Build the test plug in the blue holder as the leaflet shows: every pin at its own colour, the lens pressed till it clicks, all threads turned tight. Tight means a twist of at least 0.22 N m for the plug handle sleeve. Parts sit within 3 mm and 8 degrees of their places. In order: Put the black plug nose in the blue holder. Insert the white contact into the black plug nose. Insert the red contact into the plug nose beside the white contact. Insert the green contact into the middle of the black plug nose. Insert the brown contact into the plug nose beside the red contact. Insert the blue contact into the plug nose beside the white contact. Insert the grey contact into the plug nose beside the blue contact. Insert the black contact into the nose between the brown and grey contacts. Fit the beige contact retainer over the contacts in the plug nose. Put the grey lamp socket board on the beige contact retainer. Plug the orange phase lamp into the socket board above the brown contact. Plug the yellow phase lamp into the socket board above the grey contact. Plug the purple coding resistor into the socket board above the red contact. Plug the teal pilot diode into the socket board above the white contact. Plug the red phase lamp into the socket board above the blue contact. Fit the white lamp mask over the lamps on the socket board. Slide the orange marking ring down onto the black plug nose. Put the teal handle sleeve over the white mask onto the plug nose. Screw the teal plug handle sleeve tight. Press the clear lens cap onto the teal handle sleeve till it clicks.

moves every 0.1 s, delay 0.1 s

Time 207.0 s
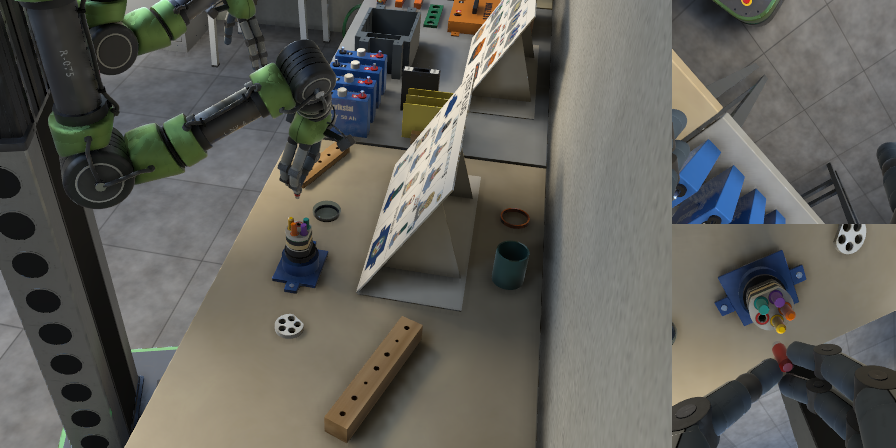C539 R486689508474596488454477414000t500490645i512511647m488503644e415655471 L450689636500600500442500582126t500575645i512426647m488426647e393653572

R499520503
R497521501
R496515499
hold
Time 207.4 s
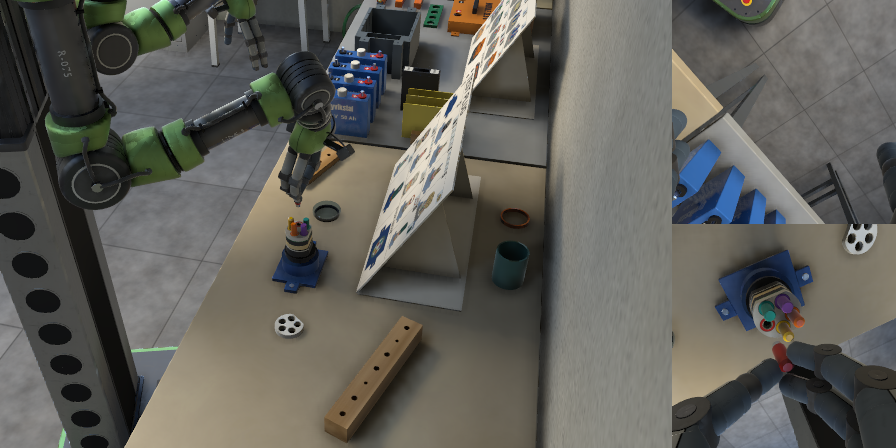C539 R486695509475596488454477414000t500490645i512511647m488503644e413655471 L450689636500600500442500582126t500575645i512426647m488426647e393653572

hold
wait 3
R499500500
hold
R500503500499500500500
